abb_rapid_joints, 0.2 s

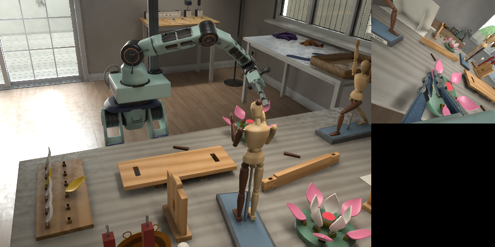R joints -66 70 34 69 85 -92 -97, 335 575 127, 89 -14 -44, 25 -66 71, 6. Torso joints 374. Base. Camera 1578 -352 790, -82 33 -46, 37 93 2
MoveAbsJ [-66.3,70.1,33.8,69.3,85.0,-92.4,-97.3], vmax, fine, tool0;
g_MoveTo 5.6;
Set_torso [374.3];
Set_base [0.0,0.0,0.0];

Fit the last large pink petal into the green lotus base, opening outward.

MoveAbsJ [-66.2,70.9,33.7,69.0,84.8,-91.7,-96.9], vmax, fine, tool0;
g_MoveTo 0.0;
